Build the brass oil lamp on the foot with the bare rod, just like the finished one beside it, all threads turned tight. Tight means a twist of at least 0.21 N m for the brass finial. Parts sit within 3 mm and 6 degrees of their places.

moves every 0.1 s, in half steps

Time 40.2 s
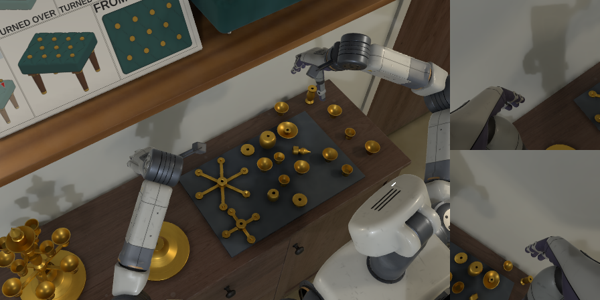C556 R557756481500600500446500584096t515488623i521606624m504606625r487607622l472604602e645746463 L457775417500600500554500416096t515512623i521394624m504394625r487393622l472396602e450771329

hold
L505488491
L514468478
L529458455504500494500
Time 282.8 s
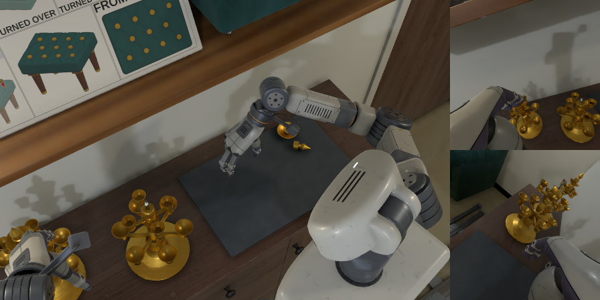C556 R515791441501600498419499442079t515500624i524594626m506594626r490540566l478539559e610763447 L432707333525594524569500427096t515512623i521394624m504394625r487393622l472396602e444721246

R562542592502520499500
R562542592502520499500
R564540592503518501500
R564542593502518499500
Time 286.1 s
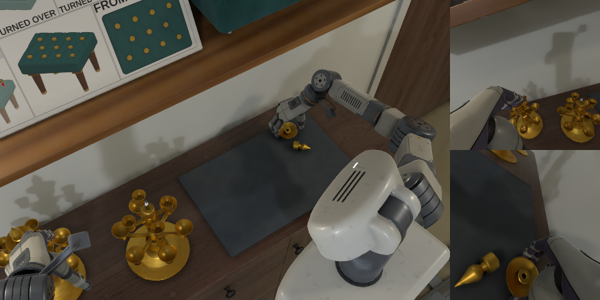C556 R553831496500600500402500478056t515511625i524583626m506581626r490540566l478539559e623766442 L432707333525594524569500427096t515512623i521394624m504394625r487393622l472396602e444721247

Rt501505500i500499500m500498499r500500499l501500499
Rt501509500i500497500m500497499r500500497l501500497
hold
R500490500t500509499i499496499m500495499r500500497
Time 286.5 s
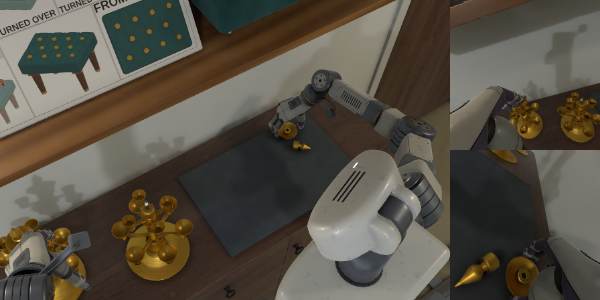C556 R553831496500600500402500478055t515512625i524583626m506581626r490540563l479539557e623766442 L432707333525594524569500427096t515512623i521394624m504394625r487393622l472396602e444721247

R499476498t500508499i499495499m500494499r500500497l501500498
R492456493l501501498
R483442484i500496500r500500497l500500498
R462440463l500500498
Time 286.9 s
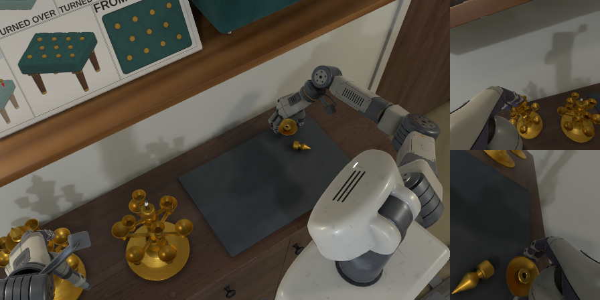C556 R551824495500600500402500478054t515512624i524582625m506580625r490540560l479540555e625763442 L432707333525594524569500427096t515512623i521394624m504394625r487393622l472396602e444721247

R443444445r500501497l500500498
R429450430
R423450428
R423452428r500501498l500501499e488494508
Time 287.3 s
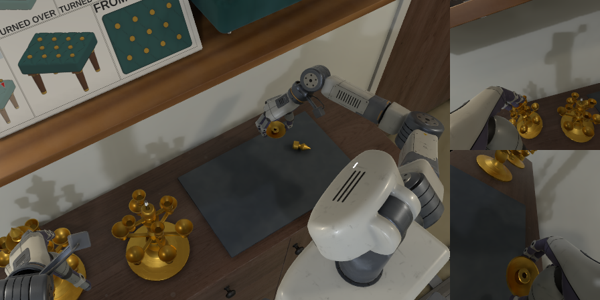C556 R539813483500600500402500478054t515512624i524582625m506580625r490541558l479540553e626762443 L432707333525594524569500427096t515512623i521394624m504394625r487393622l472396602e444721247

R423450428
R423452426
R423452426r499501499l500501499
R423452428
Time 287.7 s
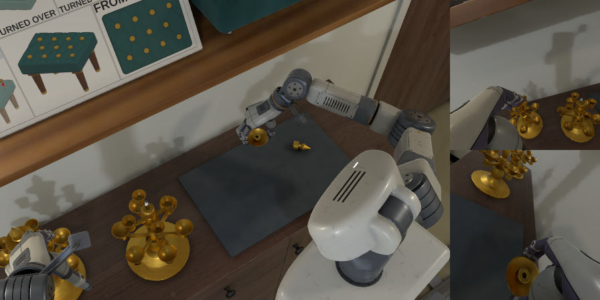C556 R523804469500600500402500478054t515512624i524582625m506580625r490542556l478541552e621762445 L432707333525594524569500427096t515512623i521394624m504394625r487393622l472396602e444721247

R423450428
R423450426
R423450426
R423452426
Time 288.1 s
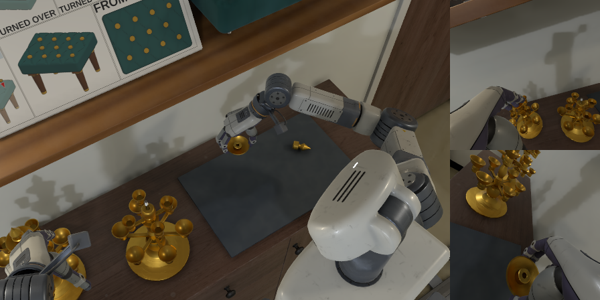C556 R509794454500600500402500478054t515512624i524582625m506580625r490542556l478542551e609764447 L432707333525594524569500427096t515512623i521394624m504394625r487393622l472396602e444721247

R423450426
R425452427
R423450428
R423450428
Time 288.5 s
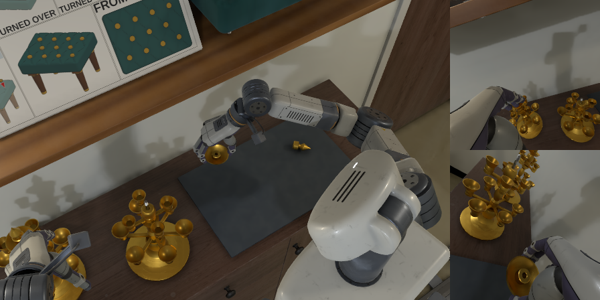C556 R493785440500600500402500478054t515512624i524582625m506580625r490542556l478542551e593764448 L432707333525594523569500427096t515512623i521394624m504394625r487393622l472396602e444721247

R423450426
R423452426
R423450426
R423450428
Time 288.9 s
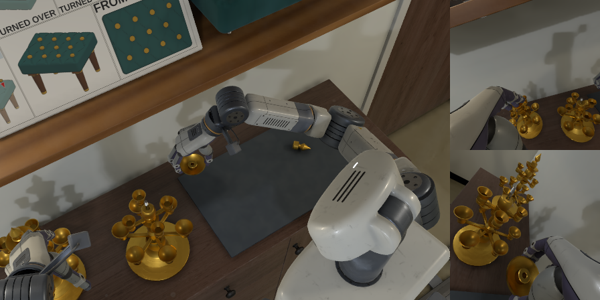C556 R478775425500600500402500478054t515512624i524582625m506580625r490542556l478542551e574761447 L432707333525594523569500427096t515512623i521394624m504394625r487393622l472396602e444721247

R425450427
R423450426
R423452428
R426452429
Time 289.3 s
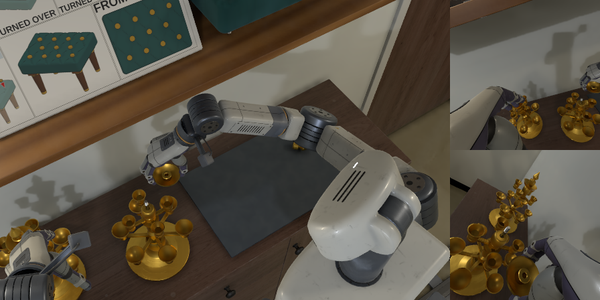C556 R465766413500600499402500478054t515512624i524582625m506580625r490542556l478542551e555755441 L432707333525594523569500427096t515512623i521394624m504394625r487393622l472396602e444721247

R434456436
R449466449
R467478467
R484490485t499508499r500501500
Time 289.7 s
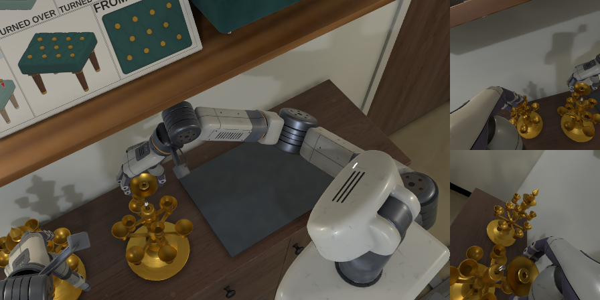C556 R453759401500600500402500478054t515512624i524582625m506580625r490542556l478542551e543749435 L432707333525594524569500427096t515512623i521394624m504394625r487393622l472396602e444721247

R494496496501500502500e496488502
Re503492505
R501498502
hold
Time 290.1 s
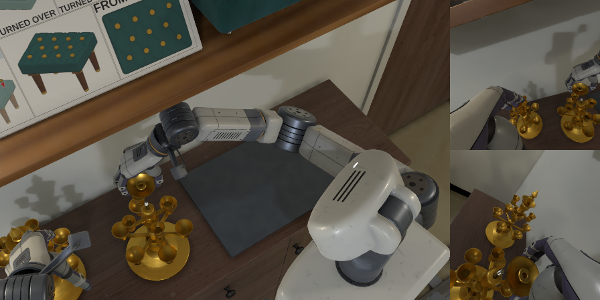C556 R452758400500600500402500478054t514513624i524582625m506580625r490543556l478542551e542748435 L432707333525594524569500427096t515512623i521394624m504394625r487393622l472396602e444721247

R501500497
R503500492
R506500484499500498500
R510500475
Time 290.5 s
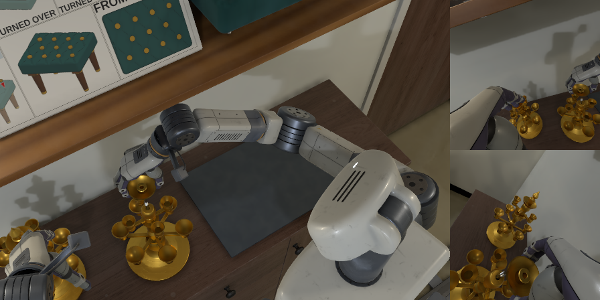C556 R452758398500600500402500478054t514513624i524582625m506580625r490543556l478542551e542748435 L432707333525594524569500427096t515512623i521394624m504394625r487393622l472396602e444721247

R512500470
R511502468497500499500
R508504476
R504510489t501507500
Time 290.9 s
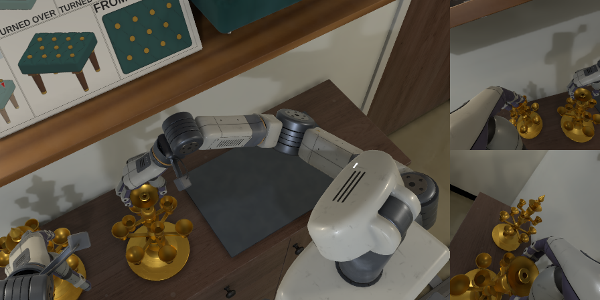C556 R454759393501600498402500478054t514513624i524582625m506580625r490543556l478542551e542749434 L432707333525594524569500427096t515512623i521394624m504394625r487393622l472396602e444721247

R501514497
R500514500
R500510500
R500508500
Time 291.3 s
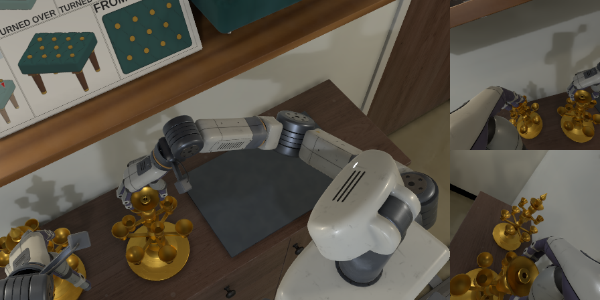C556 R454761393500600498402500478054t514512624i524582625m506580625r490543556l478542551e542751434 L432707333525594524569500427096t515512623i521394624m504394625r487393622l472396602e444721247

hold
hold
hold
R500518500
R500532500
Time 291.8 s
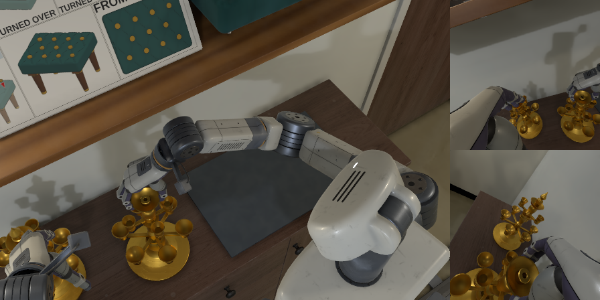C556 R454762393500600498402500478054t514512624i524582625m506580625r490543556l478542551e542751434 L432707333525594524569500427096t515512623i521394624m504394625r487393622l472396602e444721247

R500536500
R500524500t501509499i499496500m500494499
R500514500
R500508500
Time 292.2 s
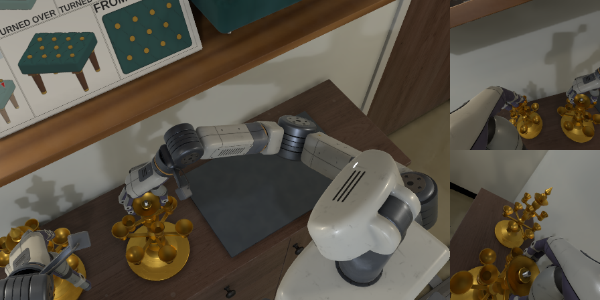C556 R454768393501600498402500478052t515513624i523581625m506579625r490543556l478542551e544755434 L432707333525594524569500427096t515512623i521394624m504394625r487393622l472396602e444721247

hold
hold
hold
Rt501507500i500497500m500496499
Rt500502500i500499500m500499500
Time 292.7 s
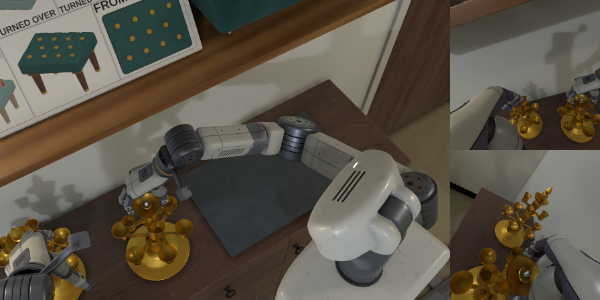C556 R454768393501600498402500478053t515513624i524581625m506579625r490543556l478542551e544755434 L432707333525594524569500427096t515512623i521394624m504394625r487393622l472396602e444721247

Rt500499500i500501500m500501500
Rt500497500i500503500m500503500
Rt500495500i500505500m500505500
Rt500487500i500513500m500514500r500498503l501498502
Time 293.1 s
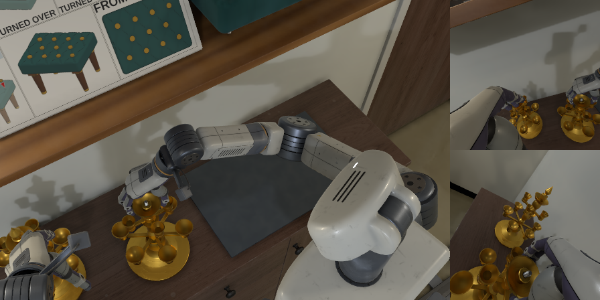C556 R454768393501600498402500478061t515509624i524586625m506583625r490543556l478542551e544755434 L432707333525594524569500427096t515512623i521394624m504394625r487393622l472396602e444721247

Rt500489500i500511500m500512500r500499503l501497503
Rt500493500i500506500r500498507l500499504
Rr500500504l500499503
Rr500500503
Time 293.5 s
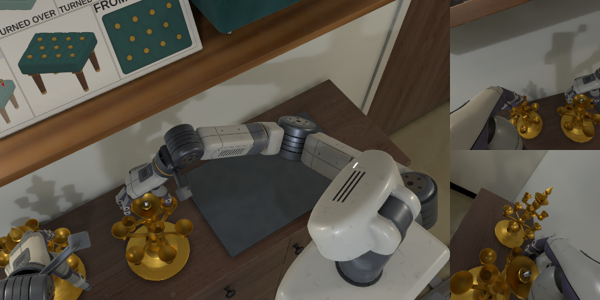C556 R454768393501600498402500478080t515499624i524594625m506594625r490541562l478539556e544755434 L432707333525594524569500427096t515512623i521394624m504394625r487393622l472396602e444721247

Rr500500502l501500502
R499494507r500500502l501500502
R496484515r500500502
R490474531r500500502l500500502
R481472544499502498500
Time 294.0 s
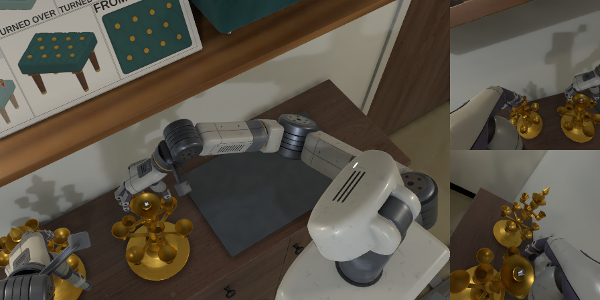C556 R454766396500600498402500478080t515499624i524594625m506594625r490541565l479539558e544753434 L432707333525594524569500427096t515512623i521394624m504394625r487393622l472396602e444721247

R462492560498506496500r500499501l500500502
R446514568497510493500r500499501
R448528567495510494500
R467528560491508495500
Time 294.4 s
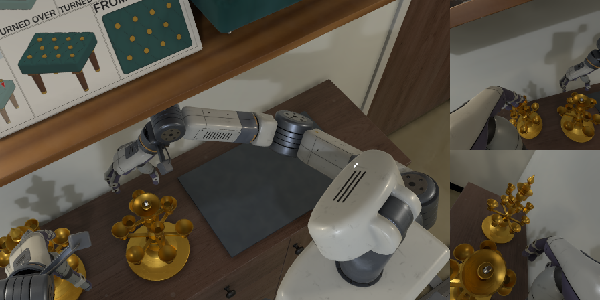C556 R445767408505600496402504483080t515499624i524594625m506594625r490540566l478539560e540749433 L432707333525594524569500427096t515512623i521394624m504394625r487393622l472396602e444721247

R506520546491504500500
R545514534487500502500
R581504521487494504500
R603502515485490505500
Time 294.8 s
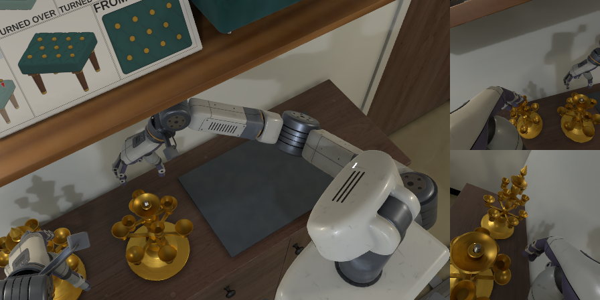C556 R451770415504599488402502483080t515499624i524594625m506594625r490540566l478539560e547754437 L432707333525594524569500427096t515512623i521394624m504394625r487393622l472396602e444721247

R612500511485488505500
R614504512484490503500
R609508515487494500500
R607514520487498495500
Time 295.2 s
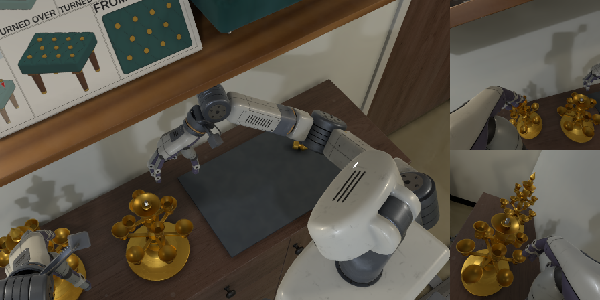C556 R473770417502598479403497477080t515499624i524594625m506594625r490540566l478539560e567762443 L432707333525594524569500427096t515512623i521394624m504394625r487393622l472396602e444721247

R606518523488500493500
R607520524487502491500
R606522523488500493500
R597522518488500494500
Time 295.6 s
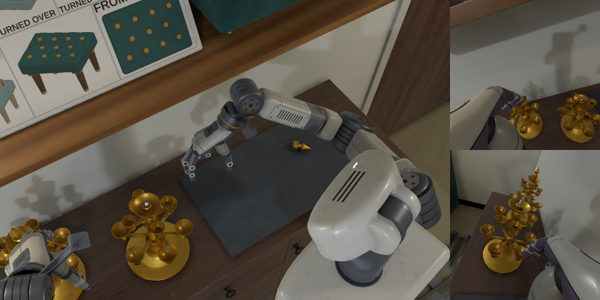C556 R494774421506595471402499478080t515499624i524594625m506594625r490540566l478539560e586767446 L432707333525594524569500427096t515512623i521394624m504394625r487393622l472396602e444721247

R575518513492500497500
R548512508495500498500e555498503
R524506504
hold
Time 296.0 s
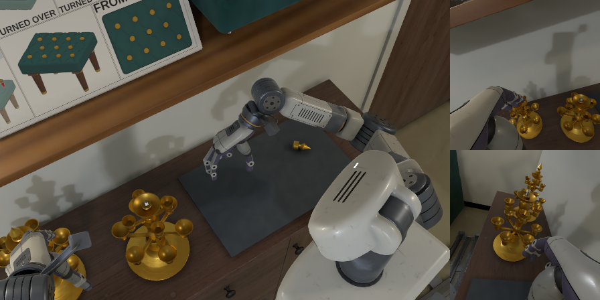C556 R505776423507594467402499478080t515499624i524594625m506594625r490540566l478539560e598767446 L432707333525594524569500427096t515512623i521394624m504394625r487393622l472396602e443722247

R500500500499500498500
hold
hold
R508506507504496503500t500513500i500488500m500488500
